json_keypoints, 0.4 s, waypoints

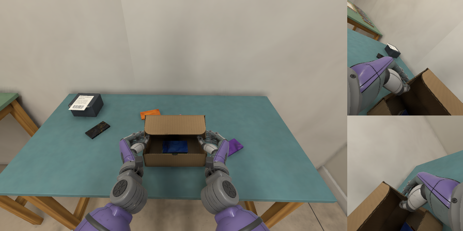R 479 -107 127, 84 48 -25, 50 -87 0, 15, tips 15 33 125, 22 64 126, 4 63 126, -12 62 121. L 480 104 130, 84 -48 -24, -50 -87 0, 2, tips 15 -37 124, 21 -55 127, 4 -54 126, -13 -54 121. Base. Head 0 42. Camera 89 0 579, 74 0 -67, 0 -100 0
{"right": {"points": [378.2, -164.4, 157.2, 470.4, -91.5, 127.3, 487.9, -122.2, 127.4], "thumb": [15.1, 33.0, 124.9], "index": [22.0, 63.9, 125.9], "middle": [3.6, 62.7, 125.7], "ring": [-12.3, 62.5, 120.6]}, "left": {"points": [378.9, 161.2, 159.3, 474.5, 93.9, 129.9, 485.5, 113.3, 130.0], "thumb": [14.6, -37.1, 124.3], "index": [21.3, -55.1, 126.6], "middle": [3.6, -53.8, 125.6], "ring": [-12.9, -54.1, 120.9]}, "base": [0.0, 0.0, 0.000], "head": [0.000, 0.733]}

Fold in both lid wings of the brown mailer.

{"right": {"points": [379.0, -164.8, 157.4, 467.3, -85.2, 127.3, 492.5, -129.1, 127.4], "thumb": [15.3, 24.4, 124.0], "index": [21.2, 70.0, 125.1], "middle": [4.0, 70.1, 125.5], "ring": [-12.3, 70.8, 121.7]}, "left": {"points": [380.2, 159.7, 157.8, 475.5, 92.5, 127.6, 485.6, 109.8, 127.6], "thumb": [16.5, -44.0, 122.3], "index": [20.9, -47.1, 124.3], "middle": [3.9, -51.3, 124.4], "ring": [-12.4, -54.5, 121.5]}}
